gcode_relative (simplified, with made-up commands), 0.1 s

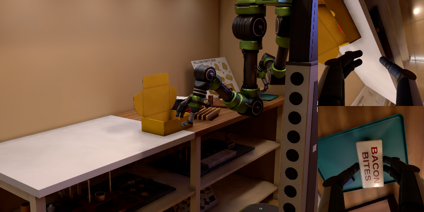R 469 -715 63, 0 -18 -98, -100 6 -1, 48, tips 0 -33 145, 12 33 147, -12 33 146. L 247 519 118, 64 0 -76, -66 50 -56, 39, tips 0 29 146, 12 -28 146, -12 -28 147. Base. Camera -825 1950 563, 63 -75 -21, -77 -64 -1

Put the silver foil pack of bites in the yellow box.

T1 G91 G1 X0.8 Y5.2 Z21.7 A-0.2 B-1.8 C0.5 S33.7
T2 G91 G1 X0.0 Y0.0 Z0.0 A0.0 B0.0 C0.0 S39.2
